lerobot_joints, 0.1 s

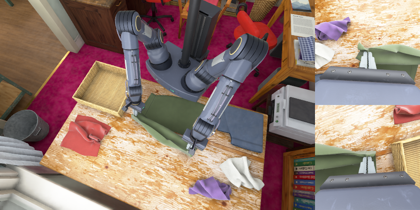R joints -36 48 -13 108 -33 23 45, 460 -18 913, 25 4 -97, 17 -99 0, 3. L joints 7 14 -16 112 -20 34 0, 431 369 1003, 26 4 -97, 16 -99 0, 2. Torso joints 566. Base. Camera 617 353 1837, -29 -30 -91, -65 76 -4
{"right_j1.pos": -36.5, "right_j2.pos": 47.8, "right_j3.pos": -13.4, "right_j4.pos": 107.8, "right_j5.pos": -32.6, "right_j6.pos": 23.2, "right_j7.pos": 45.3, "right_grip.pos": 2, "left_j1.pos": 6.6, "left_j2.pos": 13.8, "left_j3.pos": -15.6, "left_j4.pos": 112.2, "left_j5.pos": -20.0, "left_j6.pos": 33.6, "left_j7.pos": 0.2, "left_grip.pos": 2, "t1.pos": 565.6, "forward.pos": 0.0, "left.pos": 0.0, "turn_left.pos": 0.0}

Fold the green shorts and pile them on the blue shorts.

{"right_j1.pos": -42.2, "right_j2.pos": 46.2, "right_j3.pos": -18.4, "right_j4.pos": 113.7, "right_j5.pos": -34.6, "right_j6.pos": 17.6, "right_j7.pos": 50.1, "right_grip.pos": 0, "left_j1.pos": 6.2, "left_j2.pos": 7.3, "left_j3.pos": -16.8, "left_j4.pos": 120.0, "left_j5.pos": -22.9, "left_j6.pos": 29.7, "left_j7.pos": 1.5, "left_grip.pos": 0, "t1.pos": 565.6, "forward.pos": 0.0, "left.pos": 0.0, "turn_left.pos": 0.0}
